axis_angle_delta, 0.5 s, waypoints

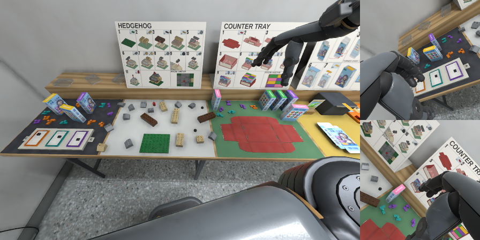R 400 -377 306, 0 0 -100, 100 1 0, 96, tips 17 -13 122, 29 106 123, 6 107 125, -18 107 121. L 358 452 266, 0 0 -100, -100 0 0, 50, tips 17 -14 124, 27 -80 125, 6 -80 124, -13 -40 67. Head -14 51. Camera 124 -18 498, 61 -15 -77, -24 -97 0

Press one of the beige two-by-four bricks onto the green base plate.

right position: 0.0 0.0 0.0; rotation: -0.32 -0.22 -0.92 0.6; thumb: 0.0 0.0 0.0
left position: 1.1 -0.1 -0.8; rotation: -0.79 -0.12 -0.60 3.1; gripper: 4.9; thumb: 0.0 0.0 0.0; index: 0.0 0.0 0.0; middle: 0.0 0.0 0.0; ring: 0.0 -0.1 0.0
